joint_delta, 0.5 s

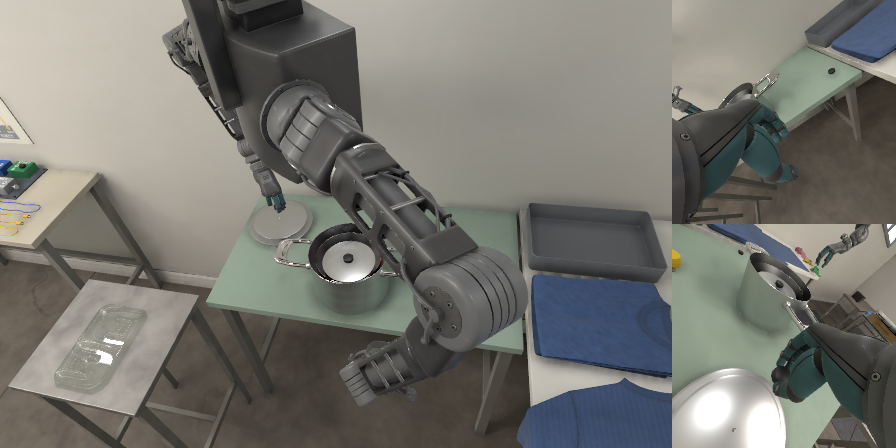R joints 16 77 -118 101 -130 -21 135, -25 -347 156, 0 0 -100, 10 99 0, 23, tips 14 27 124, 24 65 125, 6 66 125, -10 43 56. L joints -45 86 -31 113 -85 39 49, 36 391 217, 1 2 -100, 71 71 2, 47, tips 15 -16 124, 24 -78 125, 7 -78 125, -10 -41 66. Torso joints 687. Base. Camera 274 771 1171, -29 -64 -71, -86 51 -11

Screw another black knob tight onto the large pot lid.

R670292236236246453633485t502524492i498486496m499489496r500500500 L500498500499498501500499t500500500i500499500m500500500r500500499
